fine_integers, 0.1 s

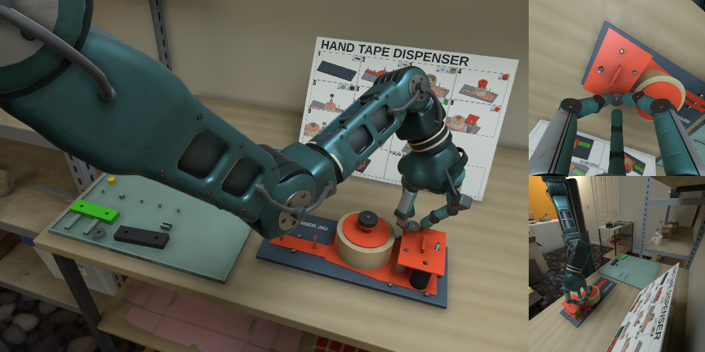R 576 107 98, -1 0 -100, -71 70 1, 20, tips 0 -18 153, 16 9 152, -16 9 152. Base. Camera 138 -265 614, 30 72 -63, 92 -39 -1
57600,10740,9807,12083,-28931,-62,2004,0,-1823,15273,1590,918,15249,-1589,918,15234,0,0,0

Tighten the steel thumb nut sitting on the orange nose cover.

57610,10616,9418,15156,-27464,-57,2018,0,-1815,15236,1636,871,15246,-1591,946,15231,1,-1,0
